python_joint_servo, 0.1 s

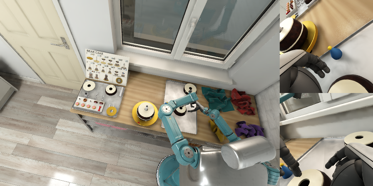R joints 47 5 -47 79 50 -40 48, 554 132 69, -17 82 -54, 98 19 -1, 43, tips 15 7 124, 15 87 126, 6 44 74. L joints 91 34 -90 88 73 -106 154, 534 232 75, 5 -24 -97, 18 -95 24, 65, tips 15 -7 124, 24 -87 125, 6 -87 125. Torso joints 259. Base. Camera -78 551 1263, 49 3 -87, 19 -98 7
right.servo_j([0.829, 0.084, -0.823, 1.373, 0.865, -0.705, 0.840])
right.gripper.move(0.043)
right.move_thumb(0.015, 0.007, 0.124)
right.move_index(0.015, 0.087, 0.126)
right.move_middle(0.006, 0.044, 0.074)
left.servo_j([1.593, 0.588, -1.574, 1.528, 1.279, -1.845, 2.691])
left.gripper.move(0.065)
left.move_thumb(0.015, -0.007, 0.124)
left.move_index(0.024, -0.087, 0.125)
left.move_middle(0.006, -0.087, 0.125)
torso.move(0.259)
base.move(0.000, 0.000, 0.000)

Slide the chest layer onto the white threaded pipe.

right.servo_j([0.829, 0.084, -0.823, 1.373, 0.865, -0.704, 0.841])
right.move_middle(0.006, 0.044, 0.075)
left.servo_j([1.568, 0.584, -1.583, 1.519, 1.257, -1.819, 2.683])
